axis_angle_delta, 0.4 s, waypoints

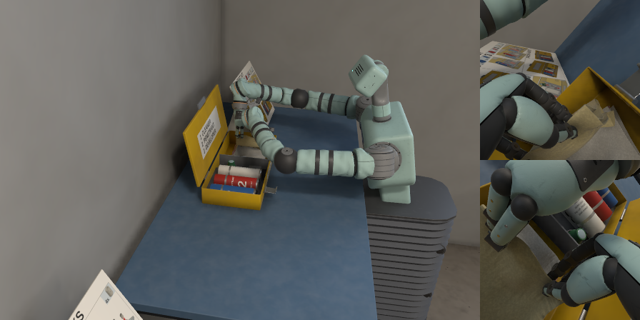R 635 -123 99, 0 -23 -97, 0 97 -23, 0, tips 13 31 105, 18 44 105, 2 41 104. L 556 -122 98, 0 -22 -97, 0 97 -22, 0, tips 12 -29 105, 18 -42 105, 4 -42 105. Base. Camera 357 1579 946, 14 -86 -49, -98 -17 2

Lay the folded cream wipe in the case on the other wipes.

right position: 0.0 2.7 -2.4; rotation: 1.00 -0.02 -0.02 2.4; thumb: 0.4 3.2 -1.7; index: -0.2 -1.9 -1.1; middle: 0.3 -0.9 -0.5
left position: 0.0 2.7 -2.5; rotation: 0.98 0.01 -0.20 2.3; thumb: 0.5 -3.4 -1.8; index: -0.2 2.0 -1.1; middle: 0.0 1.2 -0.7
